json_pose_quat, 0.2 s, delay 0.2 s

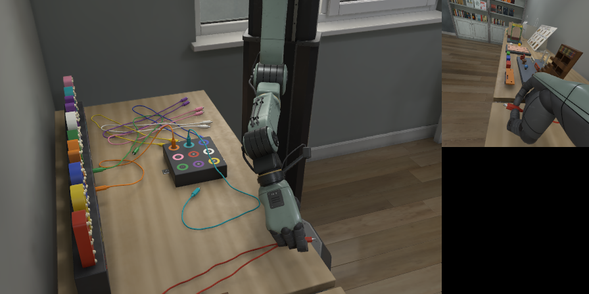R 584 172 77, -9 38 -92, 98 19 -1, 0, tips 23 41 128, 26 68 131, 8 54 75, -13 52 67. Base. Camera 1377 190 840, -81 -22 -53, -26 97 -1
{"arm": {"position": [0.584, 0.172, 0.077], "rotation": [0.159, -0.623, -0.756, -0.123], "gripper": 0.000, "thumb": [0.023, 0.041, 0.128], "index": [0.026, 0.068, 0.131], "middle": [0.008, 0.054, 0.075], "ring": [-0.013, 0.052, 0.067]}, "base": [0.000, 0.000, 0.000]}

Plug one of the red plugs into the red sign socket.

{"arm": {"position": [0.594, 0.141, 0.121], "rotation": [0.190, -0.721, -0.646, -0.162], "gripper": 0.001, "thumb": [0.025, 0.056, 0.120], "index": [0.027, 0.053, 0.121]}}
